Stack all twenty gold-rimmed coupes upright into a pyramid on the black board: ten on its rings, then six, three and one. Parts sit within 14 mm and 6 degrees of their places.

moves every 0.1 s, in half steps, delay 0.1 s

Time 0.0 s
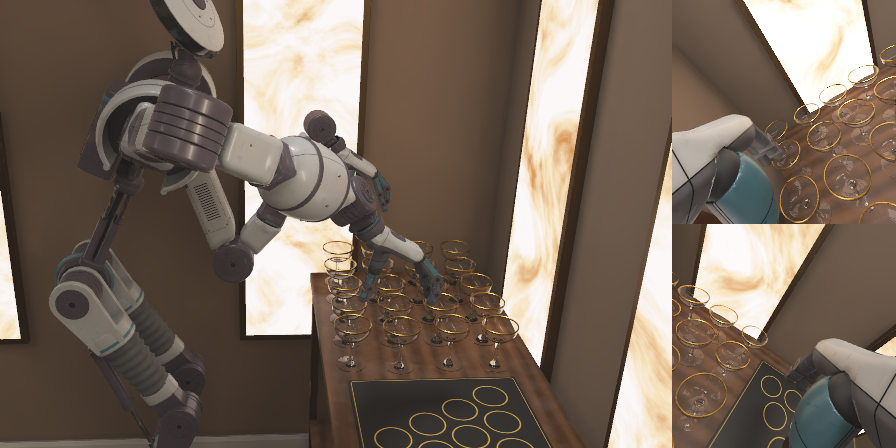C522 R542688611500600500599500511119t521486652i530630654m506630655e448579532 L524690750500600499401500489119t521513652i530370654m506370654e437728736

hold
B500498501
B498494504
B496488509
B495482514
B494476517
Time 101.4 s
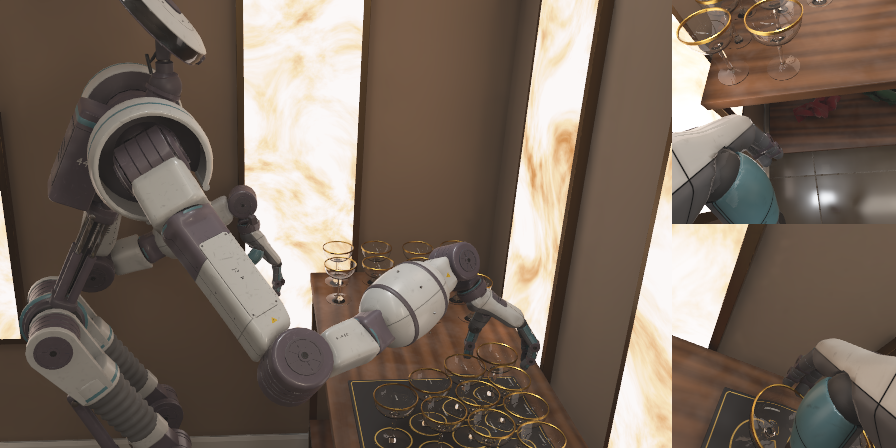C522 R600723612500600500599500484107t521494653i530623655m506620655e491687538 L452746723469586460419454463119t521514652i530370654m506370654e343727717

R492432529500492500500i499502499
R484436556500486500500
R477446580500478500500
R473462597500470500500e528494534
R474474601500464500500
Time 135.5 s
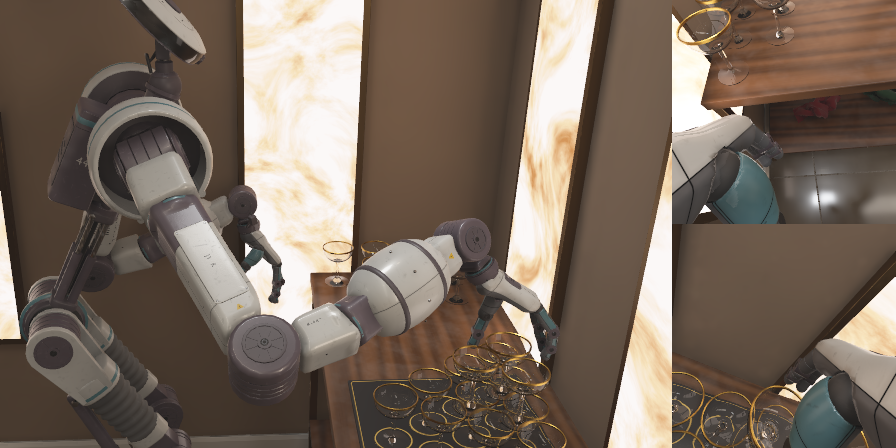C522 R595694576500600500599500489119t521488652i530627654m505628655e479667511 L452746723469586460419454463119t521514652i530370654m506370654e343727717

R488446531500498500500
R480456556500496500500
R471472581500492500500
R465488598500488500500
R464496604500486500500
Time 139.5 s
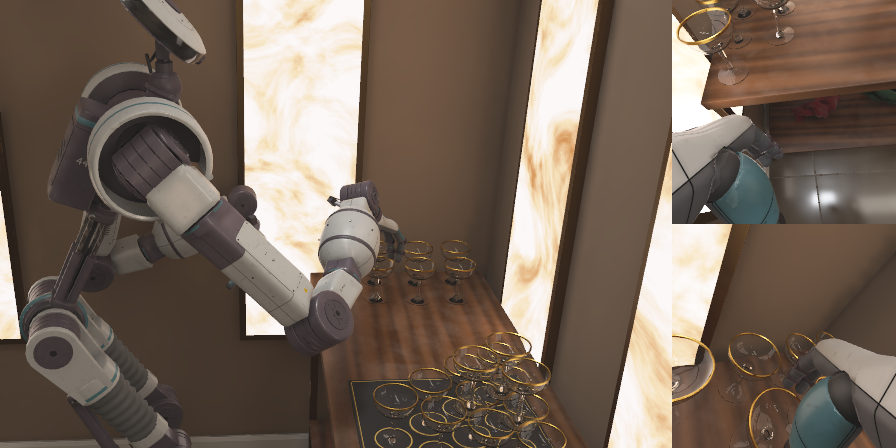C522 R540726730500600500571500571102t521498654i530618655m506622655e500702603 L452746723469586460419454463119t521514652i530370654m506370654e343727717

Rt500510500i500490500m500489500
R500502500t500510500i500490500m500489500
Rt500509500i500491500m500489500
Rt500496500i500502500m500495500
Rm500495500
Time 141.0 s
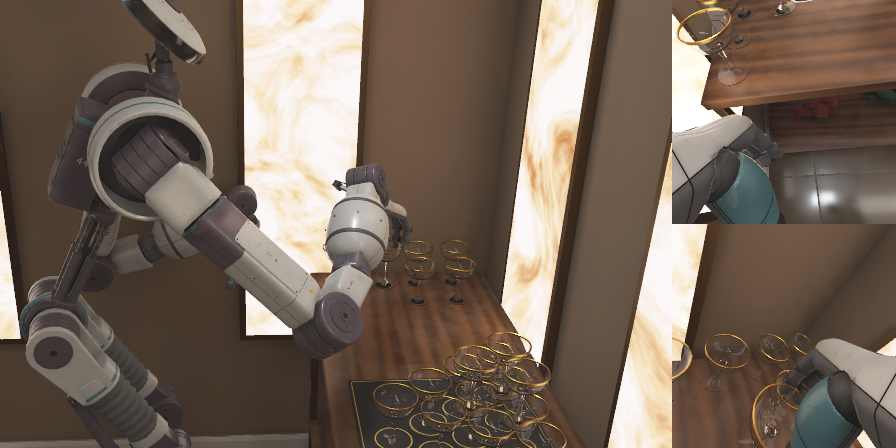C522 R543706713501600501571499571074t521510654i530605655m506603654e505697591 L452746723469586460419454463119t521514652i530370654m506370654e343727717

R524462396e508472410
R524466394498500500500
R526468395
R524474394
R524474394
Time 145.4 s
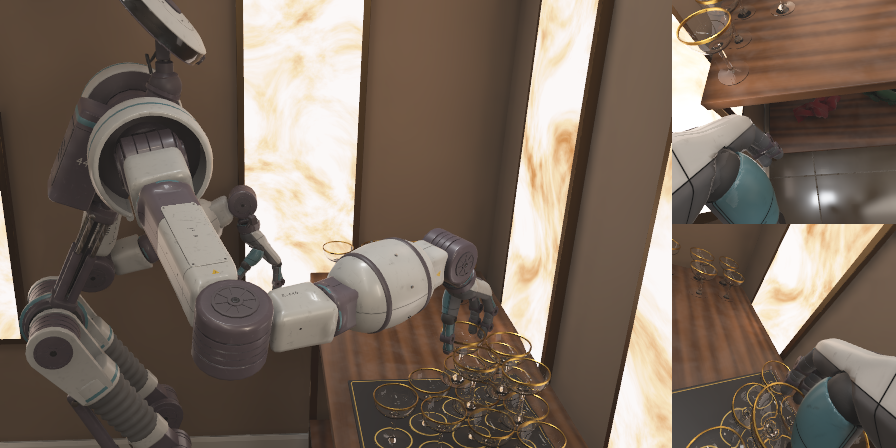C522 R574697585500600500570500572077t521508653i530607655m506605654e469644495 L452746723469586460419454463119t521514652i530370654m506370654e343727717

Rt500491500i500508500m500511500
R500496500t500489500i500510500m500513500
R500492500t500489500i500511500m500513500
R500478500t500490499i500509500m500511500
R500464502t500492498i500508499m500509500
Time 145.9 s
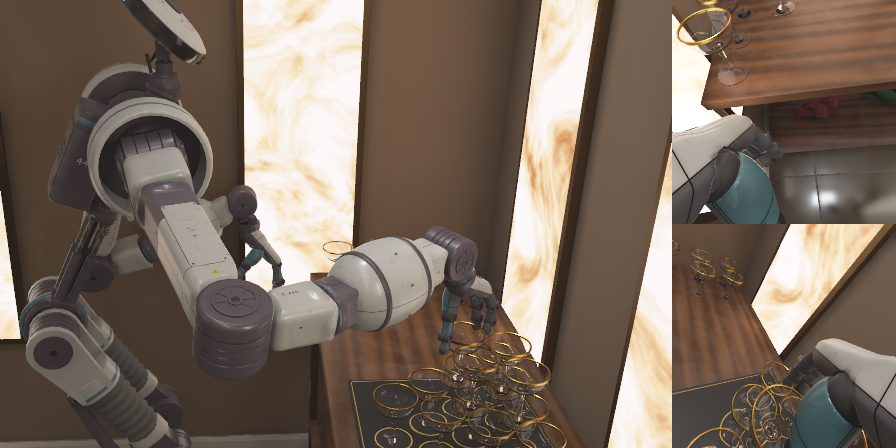C522 R574695585500600500570500572108t521493654i530621655m506621654e469644495 L452746723469586460419454463119t521514652i530370654m506370654e343727717

R500452512t500496499
R498450530
R498458556
R499472581i500501500
R499486599
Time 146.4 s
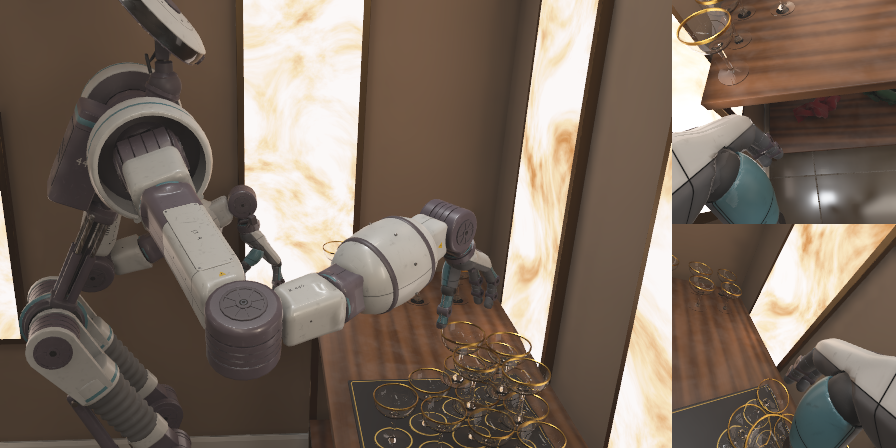C522 R574684594500600500570500572119t521488652i530627654m506628654e473646498 L452746723469586460419454463119t521514652i530370654m506370654e343727717

R498496607500498500500
R496506608
R496512608502498500500
R496518606502498500500
R498520607500498500500
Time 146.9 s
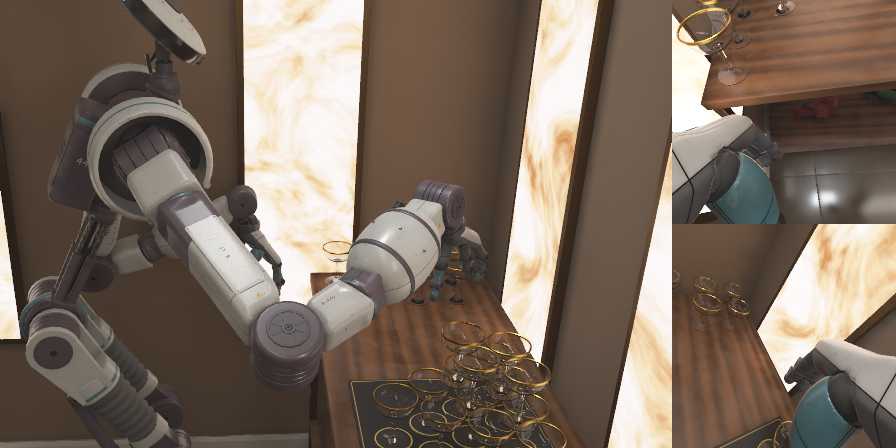C522 R573685622500600500569500573119t521488652i530628654m506628654e488663515 L452746723469586460419454463119t521514652i530370654m506370654e343727717

R498522607500498498500
R496522606500496498500
R496524604
R496526604500498500500
R496528604502498500500
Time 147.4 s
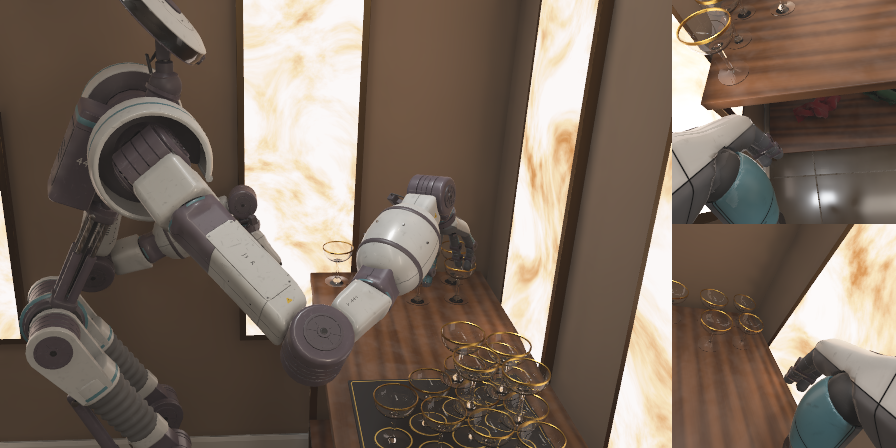C522 R572691650500600500567500574119t521488652i530628654m506628654e500675537 L452746723469586460419454463119t521514652i530370654m506370654e343727717

R496528604
R496528604500498498500
R496528604500496498500
R496528604
R496528604500498500500
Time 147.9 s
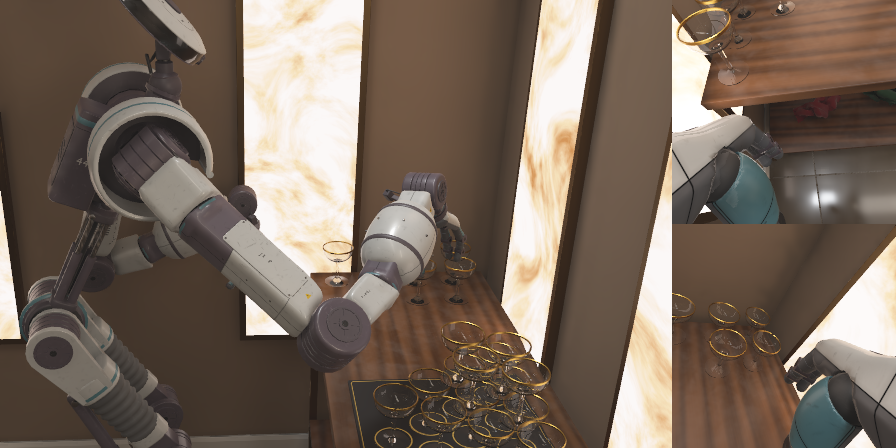C522 R572699678500600500565500576119t521488652i530628654m506628654e507684560 L452746723469586460419454463119t521514652i530370654m506370654e343727717

R496530604500498500500
R498530605502498498500
R496534604502498498500
R496532602500498498500
R496532602500498498500
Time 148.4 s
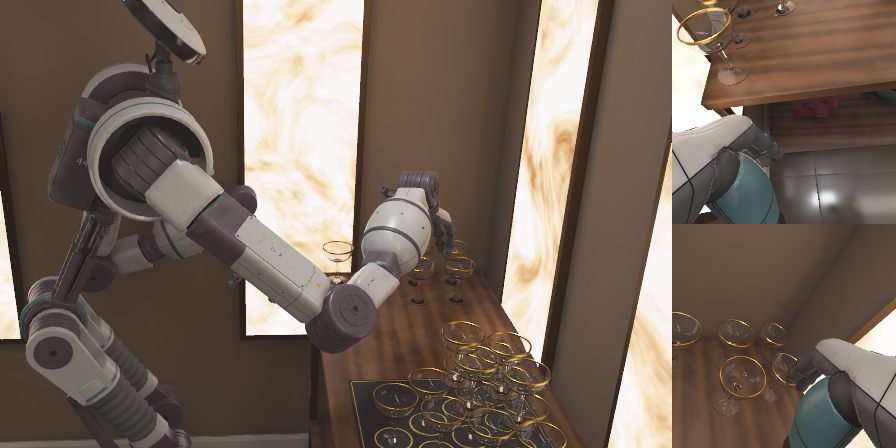C522 R571707706499600500564501577119t521488652i530628654m506628654e511688584 L452746723469586460419454463119t521514652i530370654m506370654e343727717

R497534598502498498500
R496536586
R497530568
R498526546
R501520526e500500518
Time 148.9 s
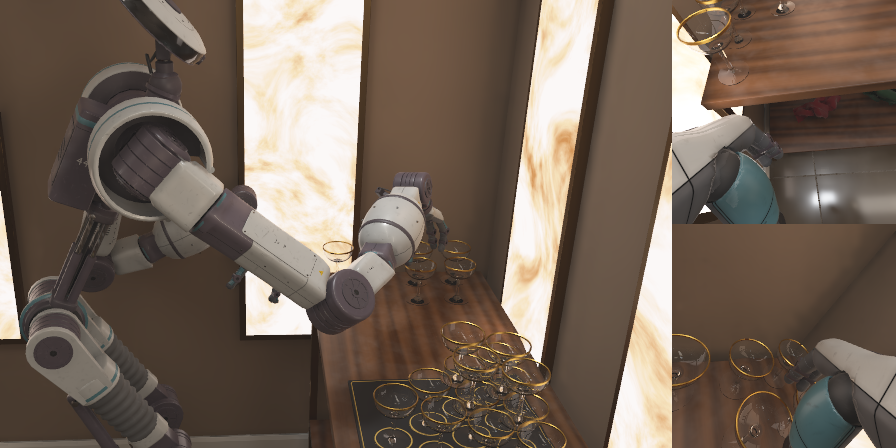C522 R570715728500600500563500578119t521488652i530628654m506628654e511690605 L452746723469586460419454463119t521514652i530370654m506370654e343727717

R501514510
hold
hold
hold
R498522500t500504501i500498501m500498500
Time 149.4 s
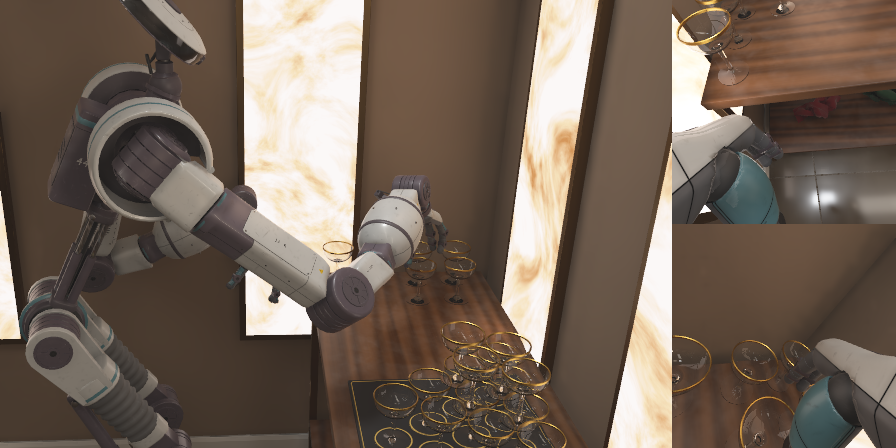C522 R570718731500600500563500578119t521488652i530628654m506628654e510690607 L452746723469586460419454463119t521514652i530370654m506370654e343727717

R498544498t500508501i500494500m500495500
R498550498t500510500i500491500m500491500
R502536498500500500500t500510500i500490500m500490500
R500522500t500510500i500491500m500489500
Rt500510500i500490500m500490500
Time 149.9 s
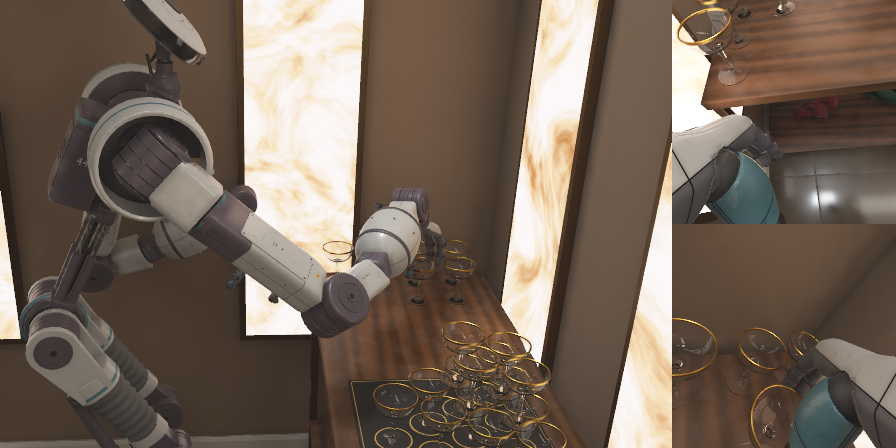C522 R570727730500600500563500578096t521500653i530616655m506618654e508693607 L453746723469586460419454463119t521514652i530370654m506370654e343727717

Rt500511500i500490500m500490500
Rt500504500i500490500m500489500
Rt500498500i500495500m500495500
Ri500501500m500496500
R500496500t500506500i500499500m500501500
R500484500t501512500i500497500m500499500
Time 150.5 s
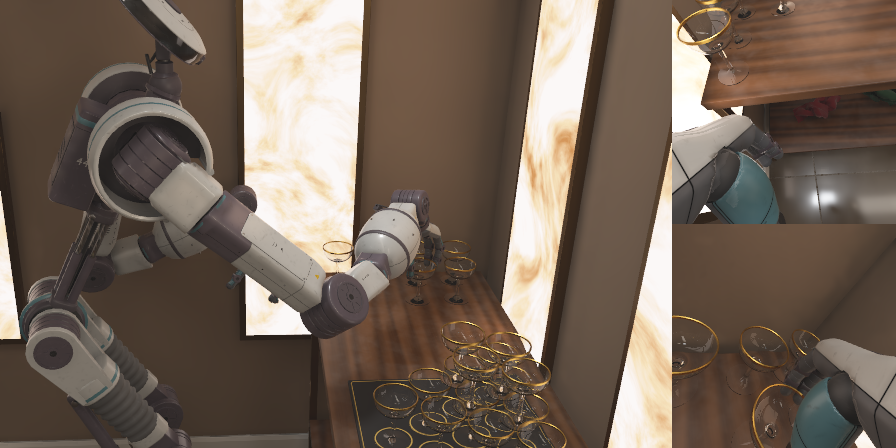C522 R570728730500600500563500578078t521506653i530605655m506604654e508693607 L453746723469586460419454463119t521514652i530370654m506370654e343727717

R500466498t501514500i500493500m500498500
R502446488i500492500m500496499
R505432474500502500500i499490500m500494499
R511428451500508500500t500511500
R516432429500514502500
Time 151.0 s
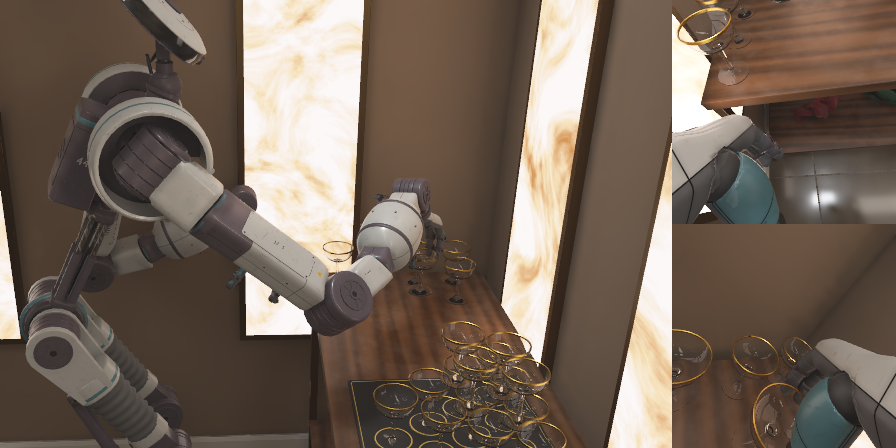C522 R570717728500600500563499578074t522510653i530606655m506604654e510691605 L453746723469586460419454463119t521514652i530370654m506370654e343727717

R518442414500518502500e512484439
R519448406498522500500e507486432
R520456400498524500500e503490432
R520462400500526502500e499492433
R522466398500528502500
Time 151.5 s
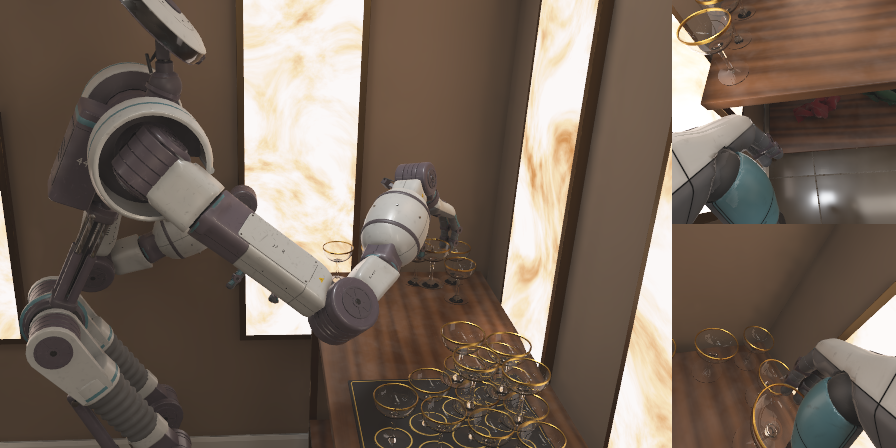C522 R574702706501600500575499566074t521510653i530605655m505604654e512688589 L453746723469586460419454463119t521514652i530370654m506370654e343727717

R522466398498528500500
R520472396498530502500
R520472396498532502500
R522476396498532500500
R522478396498532500500e490486438
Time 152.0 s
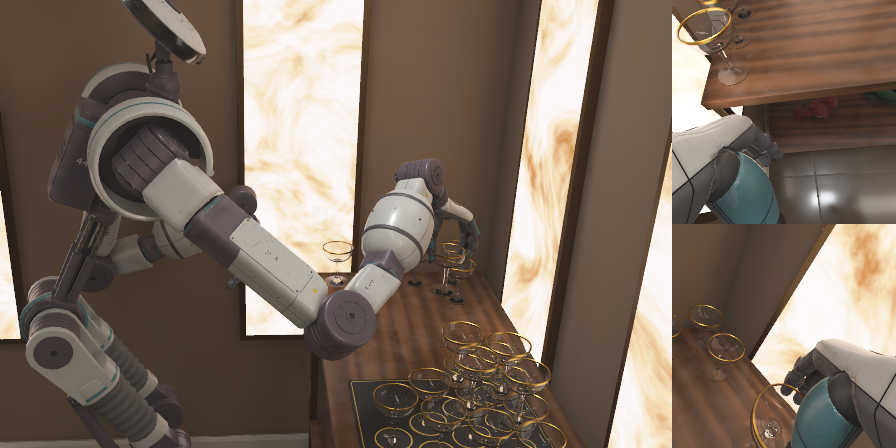C522 R580694679500600501590500543074t521510653i530605655m505604654e510686572 L452746723469586460419454463119t521514652i530370654m506370654e343727717

R522478396500532502500
R522478394500532502500
R520480396498530500500
R520480396498530500500
R522480396498528500500e485480444
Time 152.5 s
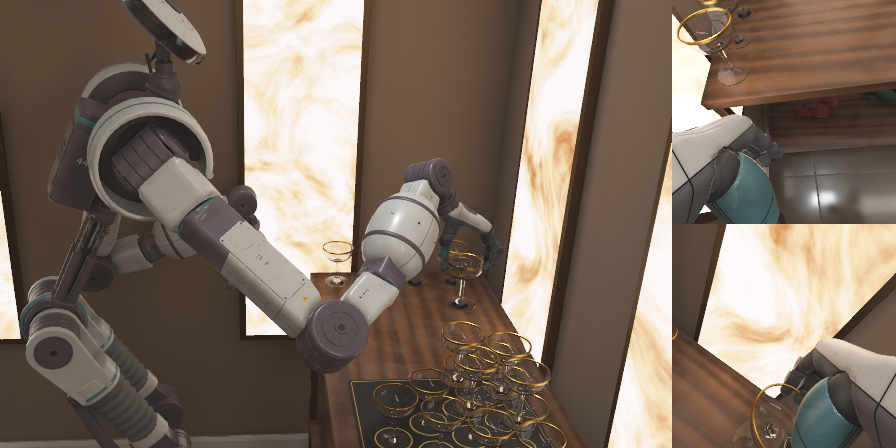C522 R585688651500600501599500516074t521510653i530605655m505604654e506683557 L453746723469586460419454463119t521514652i530370654m506370654e343727717

R522484394498526502500e484478441
R522486394498526502500e481480443
R520490394498524500500e479482445
R520496396498522500500e475484444
R520502400500518500500e473484446
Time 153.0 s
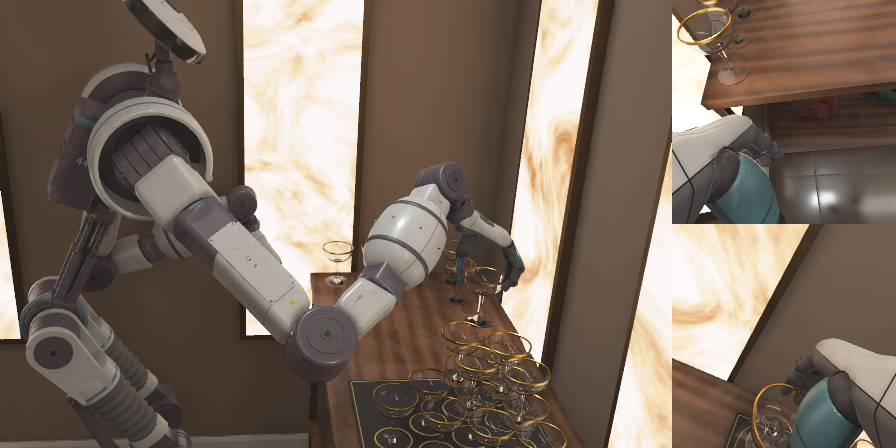C522 R591684623500600500600500492074t521510653i530605655m505604654e501678542 L452746723469586460419454463119t521514652i530370654m506370654e343727717

R517510416500512500500
R513520435498508500500
R507524461
R505522480
R501516494
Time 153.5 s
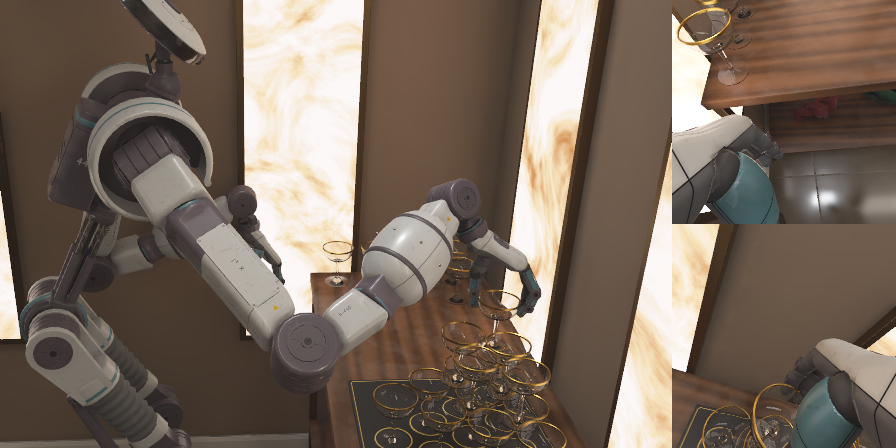C522 R595687603500600500598500481074t521510653i530605655m505604654e494676531 L452746723469586460419454463119t521514652i530370654m506370654e343727717

hold
hold
hold
R497514496
R491528489
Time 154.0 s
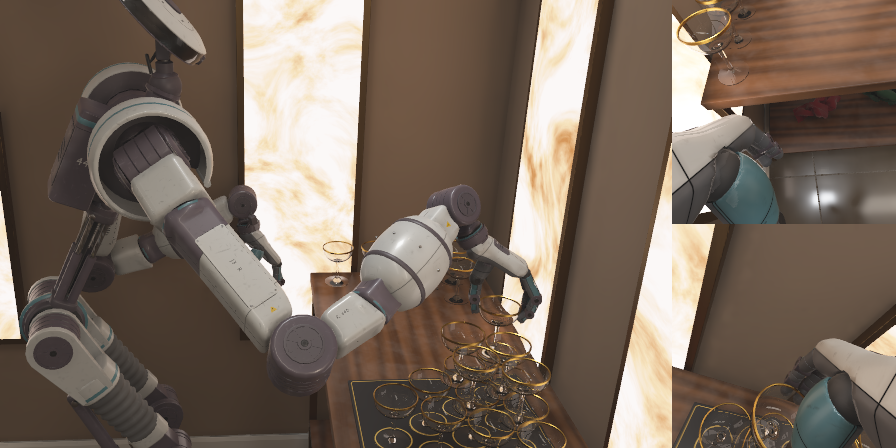C522 R595689602500600500598500481074t521510653i530605655m505604654e493677530 L453746723469586460419454463119t521514652i530370654m506370654e343727717

R492534487
R493526489
R497520496
R498512498t499512500i500492500m501496500
R500506500
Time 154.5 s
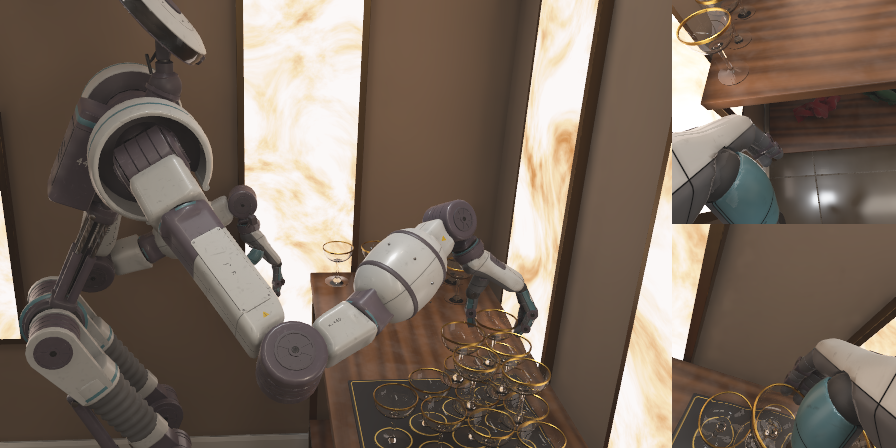C522 R593697600500600500598500481074t521510653i530605655m505604654e489678527 L452746723469586460419454463119t521514652i530370654m506370654e343727717

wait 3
Rt501506500i500496500m500498500
Rt501500500i500499500m500499500
Rt500499500i500501500m500501500
hold
R500500500t499500500i500501500m500502500
Rt500499500i500502500
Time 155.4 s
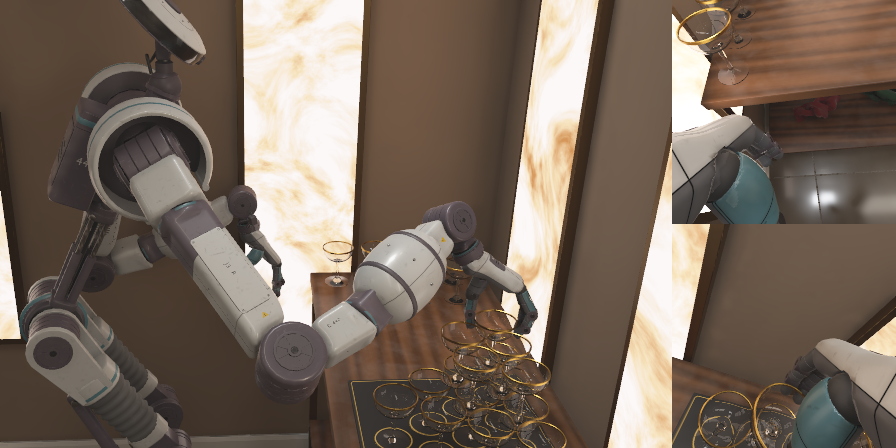C522 R593697600500600500598500481078t520508653i530607655m506606655e489679527 L452746723469586460419454463119t521514652i530370654m506370654e343727717

Rt500495500i500505500m500505500
R500498500t501491500i500508500m500510500
R500496500t501490500i500510500m500512500
R500492500t501489500i500511500m500512500
R500478500t501490500i500509500m500511500
R500462502t501492499i500507500m500509500
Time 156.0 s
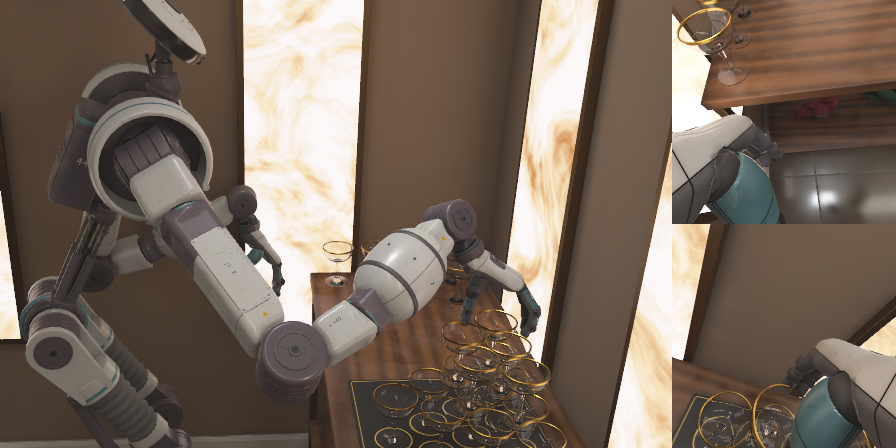C522 R593696600500600500598500481107t521494653i530622655m506621655e489678527 L452746723469586460419454463119t521514652i530370654m506370654e343727717

R502448514i499504499
R502444533500498500500i499503499e533484523
R502454561500492500500
R503470583500488500500i500501500
R503486601500484500500
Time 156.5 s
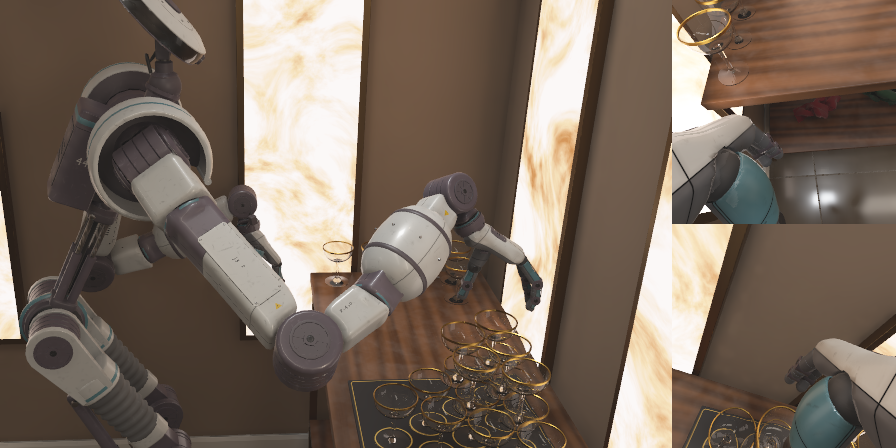C522 R594683609500600500599500485119t521488652i529628654m506628655e496675532 L452746723469586460419454463119t521514652i530370654m506370654e343727717

R503496609500482500500
R505504612500480500500
R505510610502478500500
R503514609502476500500
R503518609500474500500e526506562
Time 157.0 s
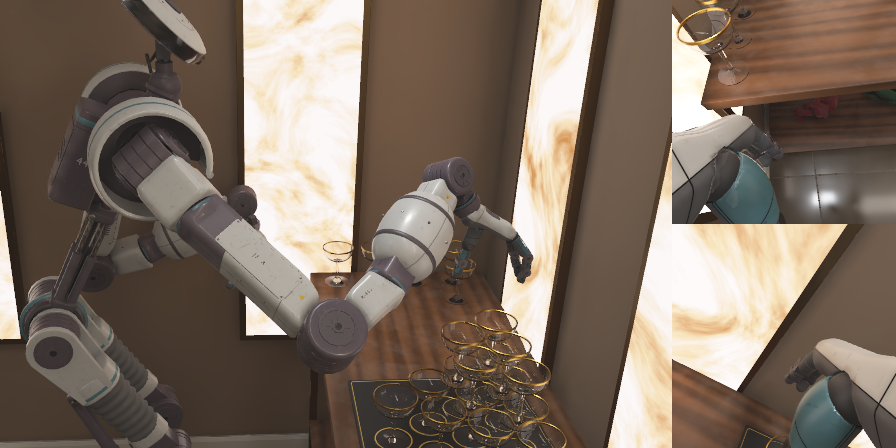C522 R595684637500600500600500502119t521488652i530628654m506628655e506679551 L452746723469586460419454463119t521514652i530370654m506370654e343727717

R503520609500472498500
R504520607502472498500
R504524607502472500500
R504522607502472500500
R504526607502472498500
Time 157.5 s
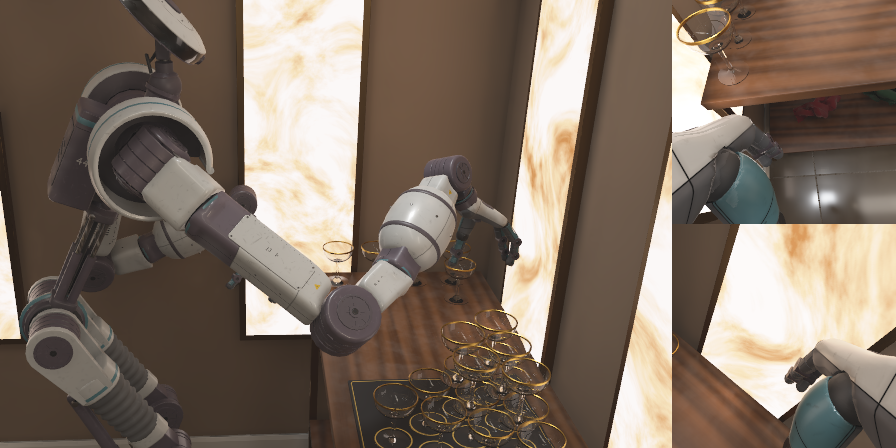C522 R596689666499600499596501528119t521488652i530628654m506628655e513681569 L452746723469586460419454463119t521514652i530370654m506370654e343727717

R504528607502472498500
R502530607502472500500
R504528607502474500500e513494568
R504530607502474498500
R504534605502476498500
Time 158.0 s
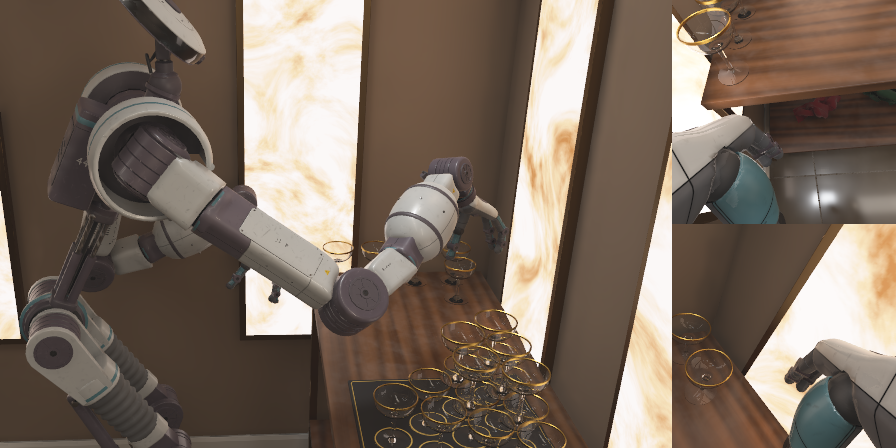C522 R597697695499600500586501551119t521488652i530628654m506628655e517681588 L453746723469586460419454463119t521514652i530370654m506370654e343727717

R502538605502478498500
R504540603500478498500
R505542602500480498500
R503548595502484500500
R502550579502488500500
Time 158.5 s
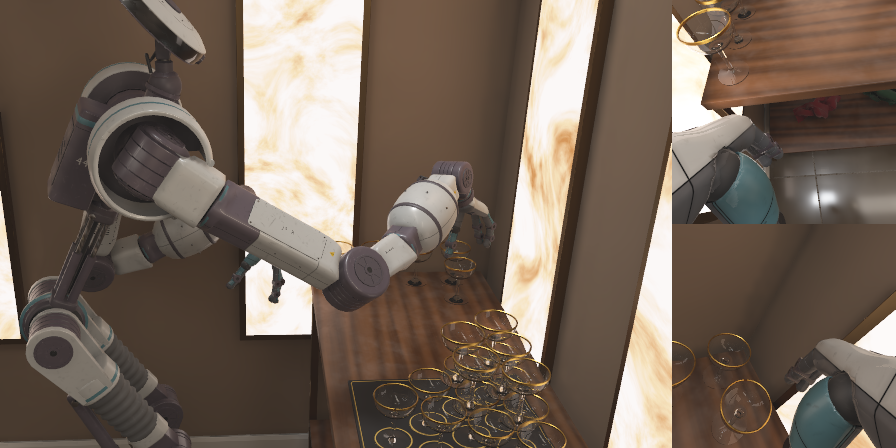C522 R598707722500600499574501567119t521488652i530628654m506628655e518678610 L452746723469586460419454463119t521514652i530370654m506370654e343727717

R502548559502492498500
R501542534
R502534516
R501520504
hold
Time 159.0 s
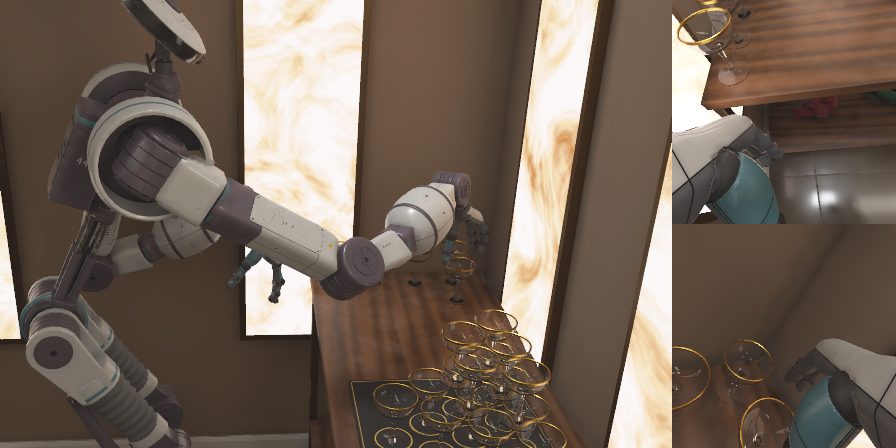C522 R598717734500600500571500570119t521488652i530628654m506628655e516678622 L452746723469586460419454463119t521514652i530370654m506370654e343727717

hold
hold
R500522498t500506501i500496501m500497500
R498544498t500510501i500493501m500494500
R498550498t500512501i500491500m500491500e493514495
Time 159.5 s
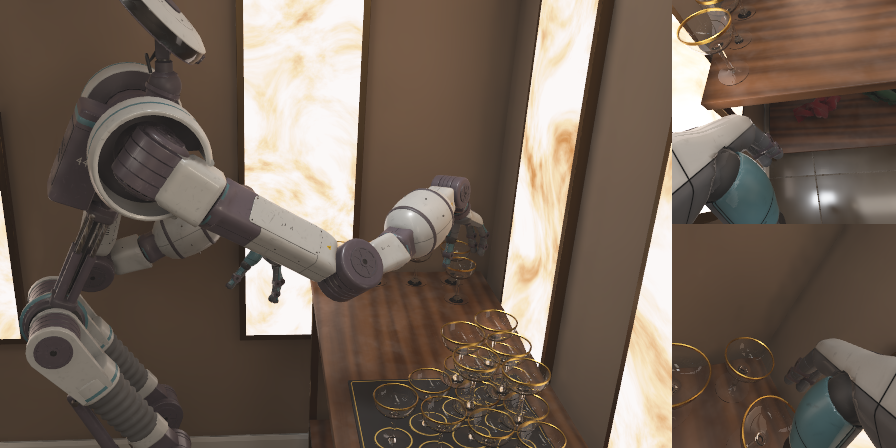C522 R598721733500600500571500570113t522492653i529625655m506626655e515679622 L452746723469586460419454463119t521514652i530370654m506370654e343727717

R500536500t500511500i500491500m500490500
R500522498t500510500i500491500m500490500
Rt500510500i500490500m500490500
R500500500t500510500i500491500m500489500
Rt500498500i500491500m500489500
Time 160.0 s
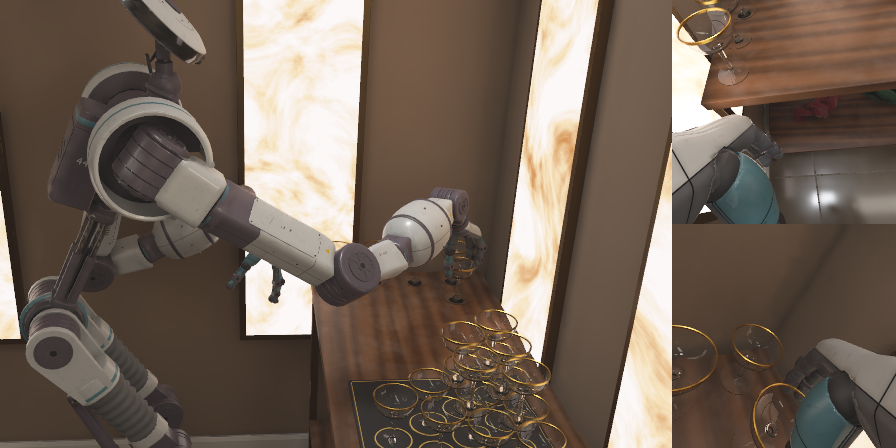C522 R598727733500600500571500570080t522509654i529609655m506610655e514682622 L452746723469586460419454463119t521514652i530370654m506370654e343727717

Rt500499500i500502500m500501500
Rt500505500i500501500
R500496500t500512500i500498500m500502499
R500484500
R500466498t500510499i500492499m500495499
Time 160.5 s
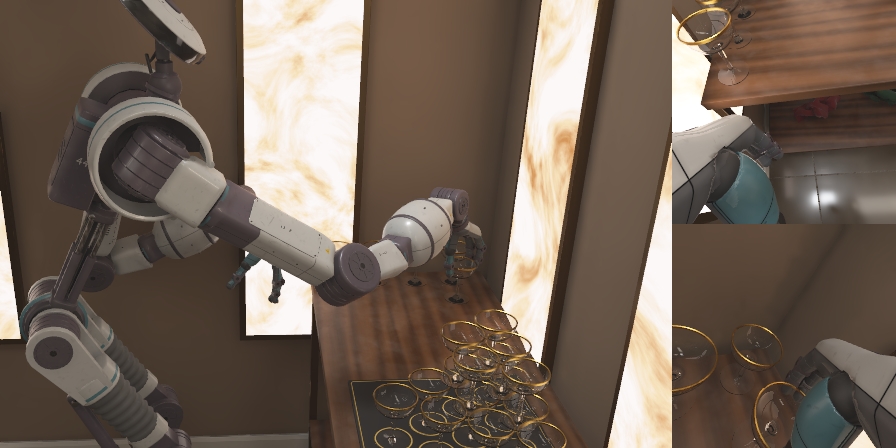C522 R598727733500600500571500570075t521512654i529608655m506608654e514682622 L452746723469586460419454463119t521514652i530370654m506370654e343727717

R496446483500498500500i500491500
R490434466t501510499i500491500m500495500
R484430441500496500500m500496500
R480432421500492500500t501511500
R478440408500490500500
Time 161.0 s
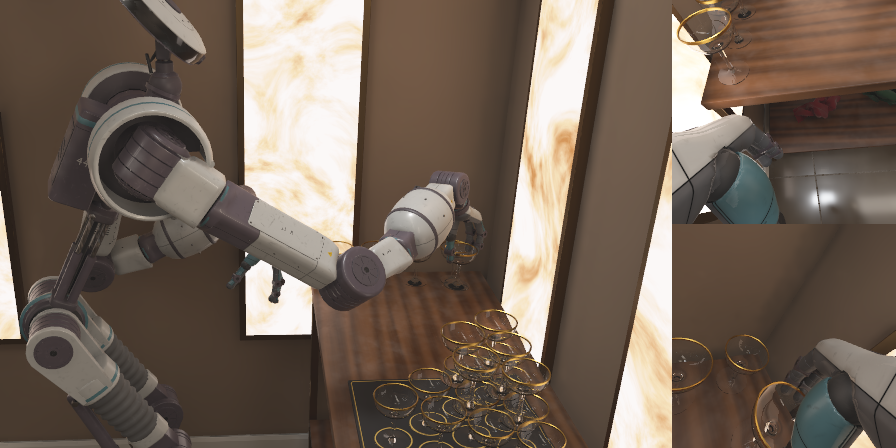C522 R595712725501600500569499572073t522513653i530607655m506605654e516681614 L452746723469586460419454463119t521514652i530370654m506370654e343727717

R474444406500490502500e507496404
R473448403500488502500
R473450402500488502500
R473454400500488502500
R475454400498486502500
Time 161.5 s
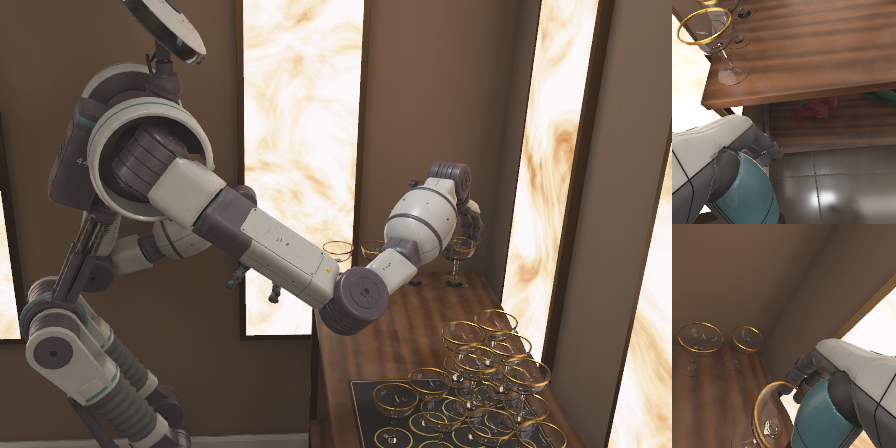C522 R588698700501600501562499579073t522512653i530607655m506605654e517681589 L452746723469586460419454463119t521514652i530370654m506370654e343727717

R473456400498484502500
R473458400499484504500
R473460400499484504500
R473458398500484502500
R471460397500484502500
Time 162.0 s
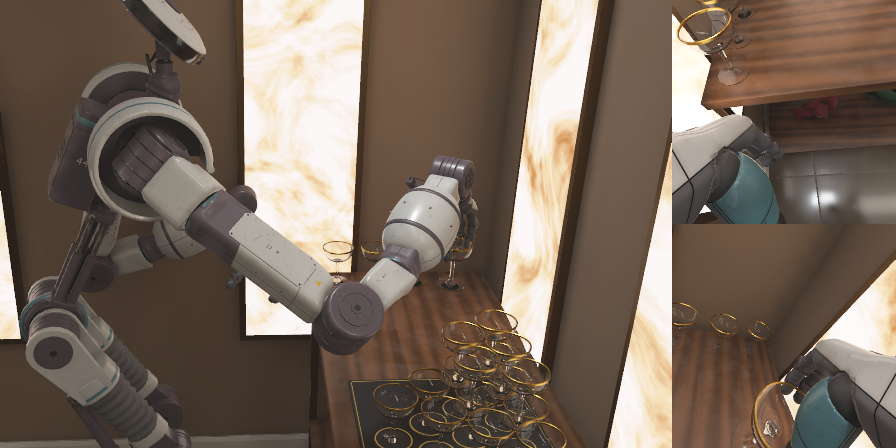C522 R581687674501600500550499587073t522512653i530607655m506605654e514678565 L453746723469586460419454463119t521514652i530370654m506370654e343727717

R471460397498484502500
R471460399498484502500
R473462400500482502500
R473462398500482502500
R471462397500482502500e467460417
